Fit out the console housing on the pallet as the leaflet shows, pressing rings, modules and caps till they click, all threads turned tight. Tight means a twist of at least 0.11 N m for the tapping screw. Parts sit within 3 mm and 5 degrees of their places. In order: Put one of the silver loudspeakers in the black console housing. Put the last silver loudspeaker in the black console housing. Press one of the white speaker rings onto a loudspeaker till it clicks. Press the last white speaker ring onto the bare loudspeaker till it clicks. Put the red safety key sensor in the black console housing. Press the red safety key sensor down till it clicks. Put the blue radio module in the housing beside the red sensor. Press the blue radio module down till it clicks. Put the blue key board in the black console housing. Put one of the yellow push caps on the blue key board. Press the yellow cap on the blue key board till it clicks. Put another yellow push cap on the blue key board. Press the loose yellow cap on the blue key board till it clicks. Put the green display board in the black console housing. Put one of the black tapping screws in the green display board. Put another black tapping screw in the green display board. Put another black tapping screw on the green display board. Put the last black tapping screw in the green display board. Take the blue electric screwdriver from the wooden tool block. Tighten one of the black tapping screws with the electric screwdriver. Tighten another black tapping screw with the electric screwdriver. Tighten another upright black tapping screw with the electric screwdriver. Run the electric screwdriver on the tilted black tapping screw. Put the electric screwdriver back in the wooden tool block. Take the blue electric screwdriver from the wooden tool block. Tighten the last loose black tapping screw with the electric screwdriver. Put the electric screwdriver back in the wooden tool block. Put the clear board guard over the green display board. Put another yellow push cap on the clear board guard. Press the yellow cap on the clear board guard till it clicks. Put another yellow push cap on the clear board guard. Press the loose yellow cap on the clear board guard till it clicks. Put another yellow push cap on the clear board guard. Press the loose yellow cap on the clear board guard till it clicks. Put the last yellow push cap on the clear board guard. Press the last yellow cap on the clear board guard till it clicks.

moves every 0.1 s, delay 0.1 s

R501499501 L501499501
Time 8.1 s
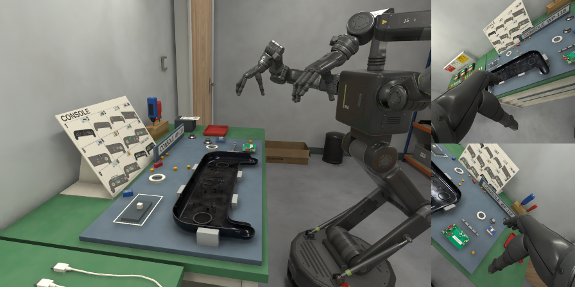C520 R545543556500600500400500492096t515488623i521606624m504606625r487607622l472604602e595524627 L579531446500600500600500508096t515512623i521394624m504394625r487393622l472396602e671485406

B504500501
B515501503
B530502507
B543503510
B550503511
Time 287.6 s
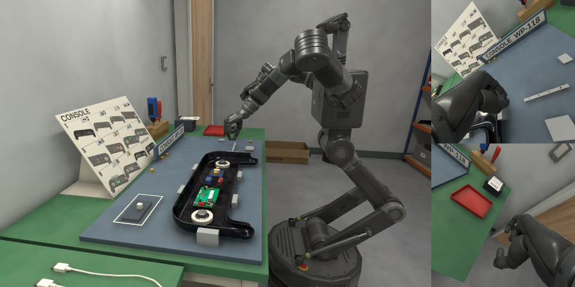C520 R556568645500600500401500517025t517519606i516574608m506543574r490540566l478539559e642530689 L521585510497600500600503504000t515463624i516444626m506456572r490460565l479461559e574497449

L490500456500479500500
L490500456499480500500
L491499456499480500500
L491499456499479500500
L491499457500479500500
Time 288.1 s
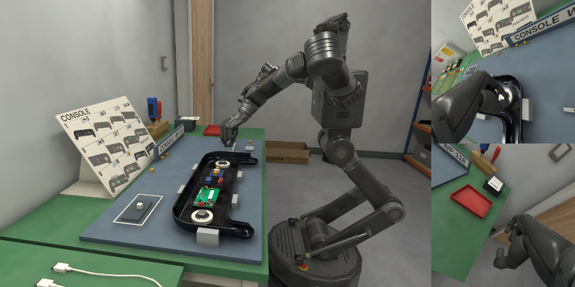C520 R556568645500600500401500517025t517519606i516574608m506543574r490540566l478539559e642530689 L516585488497600499592503539000t515463624i516444626m506456572r490460565l479461559e580500442

L491500456500479500500
L490499456500479500500
L490499457499480500500
L490499457499480500500
L491499457500480500500
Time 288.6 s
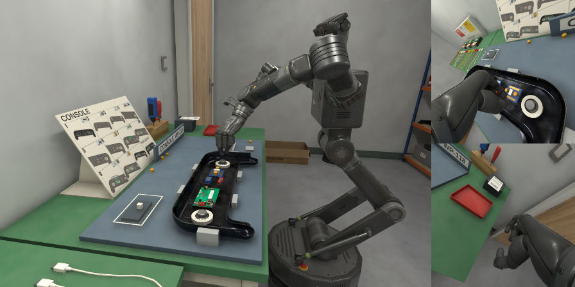C520 R556568644500600500401500517025t517519606i516574608m506543574r490540566l478539559e642530689 L511585466498600498573503569000t515463624i516444626m506456572r490460565l479461559e583502438

L491500457500479500500
L491499457499479500500
L490499456499479500500
L490499456500480500500
L491501457500480500500
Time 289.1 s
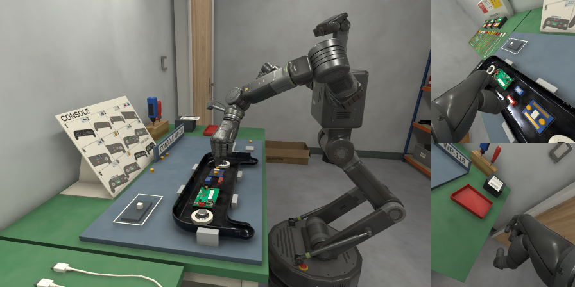C520 R556568644500600500401500517025t517519606i516574608m506543574r490540566l478539559e642530689 L506585444499600498544503590000t515463624i516444626m506456572r490460565l479461559e583505437

L492510460499481500500
L492520465499483500500
L495526477499489500500
L497525489500495501500
L500515497
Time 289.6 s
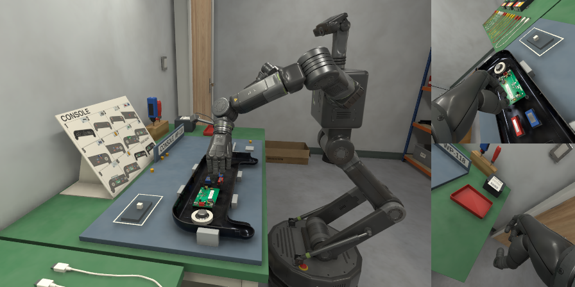C520 R555568644500600500401500517025t517519606i516574608m506543574r490540566l478539559e642530689 L502594428500600497518503598000t515463624i516444626m506456572r490460565l479461559e577510439

L501505500
hold
hold
hold
hold
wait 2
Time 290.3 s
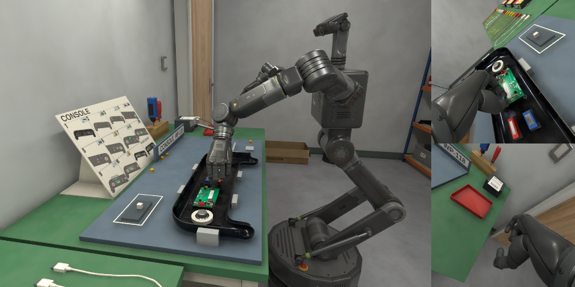C520 R555568644500600500401500517025t517519606i516574608m506543574r490540566l478539559e642530689 L502597428499600497518503598000t515463624i516444626m506456572r490460565l479461559e576512440

L500498501
hold
hold
L501499500
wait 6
L501501500501500499500
L502503500502500499500
L501504500502500499500
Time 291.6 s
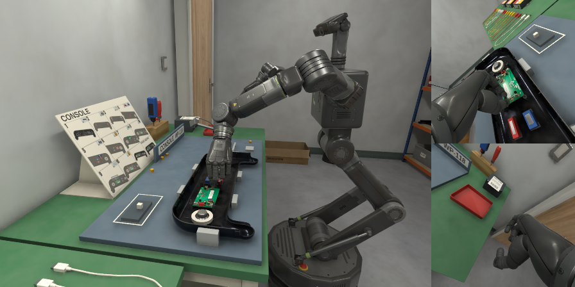C520 R555568644500600500401500517025t517519606i516574608m506543574r490540566l478539559e642530689 L502597428500600498518502598000t515463624i516444626m506456572r490460565l479461559e576512440

L501502500
hold
hold
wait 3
L500500500
L500501500
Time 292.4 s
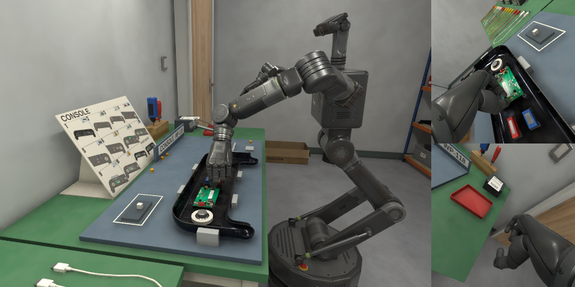C520 R555568644500600500401500517025t517519606i516574608m506543574r490540566l478539559e642530689 L502598428500600499518500598000t515463624i516444626m506456572r490460565l479461559e576512440

L501502500
L501501500
hold
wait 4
L500500500
hold
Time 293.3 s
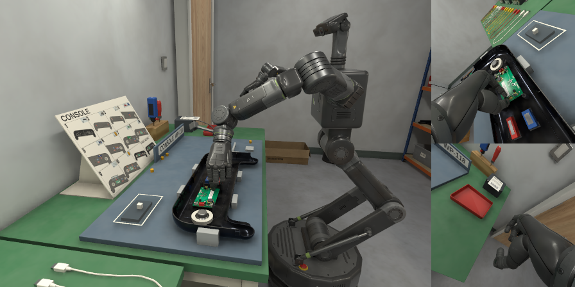C520 R555568644500600500401500517025t517519606i516574608m506543574r490540566l478539559e642530689 L502599428500600499518500598000t515463624i516444626m506456572r490460565l479461559e575513440

hold
hold
hold
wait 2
Li500501500
Lt501500500i500501500
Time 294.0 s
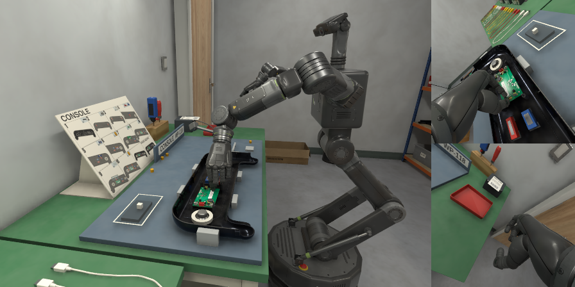C520 R555568644500600500401500517025t517519606i516574608m506543574r490540566l478539559e642530689 L502599428500600499518500598000t515463624i516444626m506456572r490460565l479461559e575513440

Lt500501500i500499500
Lt500502500i500498500
Lt500503500i500497500
Lt500503500i500496500
Lm500500501r500500501l500500501
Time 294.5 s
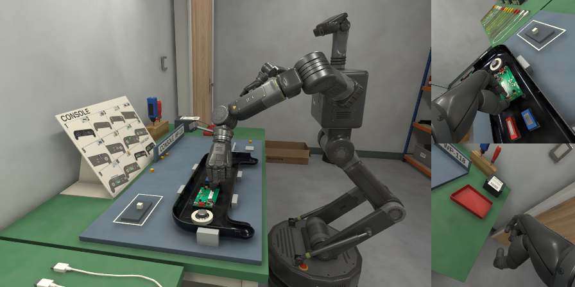C520 R555568644500600500401500517025t517519606i516574608m506543574r490540566l478539559e642530689 L502599428500600499518500598001t515465625i516442626m506456572r490460565l479461559e575513440

hold
Lm500500501
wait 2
Lm500500501
L501494501t500505500i499496500
L502484503500501500500t500510500i499490500
L504479509500506500500t500513500i499488500
